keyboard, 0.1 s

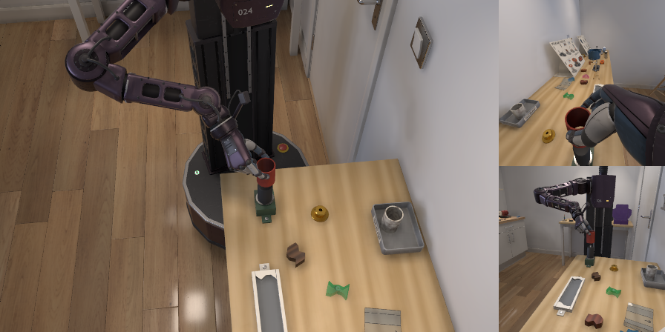R 25 961 683, 70 72 0, 1 0 -100, 26, tips 14 13 104, 13 65 105, 5 38 54, -9 35 48, -18 34 44. Base. Camera 1146, -1 81 58, 100 1 0

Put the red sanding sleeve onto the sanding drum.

> a1 f7 x15
